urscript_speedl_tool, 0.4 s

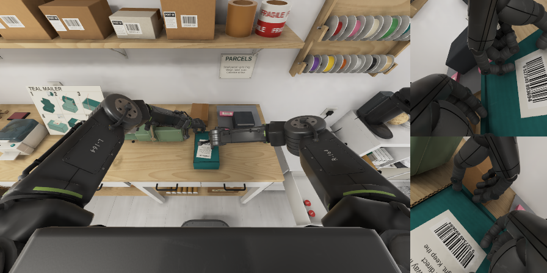R 35 649 415, 0 100 -5, -7 5 100, 21, tips 13 16 90, 14 63 91, 5 36 63, -8 33 55, -18 33 50. L -32 636 486, 1 99 16, -90 7 -42, 20, tips 13 -23 105, 17 -56 105, 3 -55 105, -11 -56 103, -23 -58 92. Base. Head 0 54. Camera 1584, 0 81 58, 100 0 0

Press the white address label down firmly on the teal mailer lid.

speedl(in_tool([0.000, -0.005, 0.003, 0.00, 0.00, 0.00]), a=5) # right
rq_move(189) # right
set_thumb([0.000, 0.000, 0.000]) # right
set_index([0.000, 0.000, 0.000]) # right
set_middle([0.000, 0.000, 0.000]) # right
set_ring([0.000, 0.000, 0.000]) # right
set_little([0.000, 0.000, 0.000]) # right
speedl(in_tool([0.000, 0.000, 0.000, 0.00, 0.00, 0.00]), a=5) # left
rq_move(192) # left
set_thumb([0.000, 0.000, 0.000]) # left
set_index([0.000, 0.000, 0.000]) # left
set_middle([0.000, 0.000, 0.000]) # left
set_ring([0.000, 0.000, 0.000]) # left
set_little([0.000, 0.000, 0.000]) # left
set_base([0.000, 0.000, 0.000])
set_head([0.00, 0.00])
